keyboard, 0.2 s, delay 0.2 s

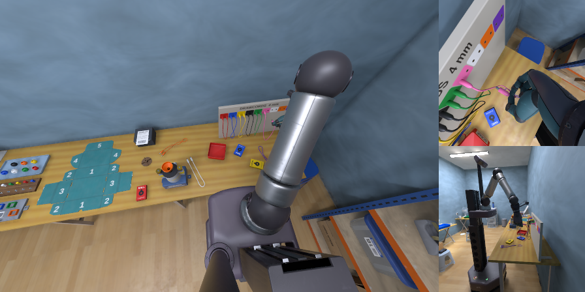R 318 676 540, -60 78 14, 79 58 18, 0, tips 18 37 107, 20 50 108, 7 45 63, -11 43 56, -22 42 51. Base. Camera 902, 0 86 51, 100 0 0

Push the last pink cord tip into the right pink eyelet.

> a2 f1 w16
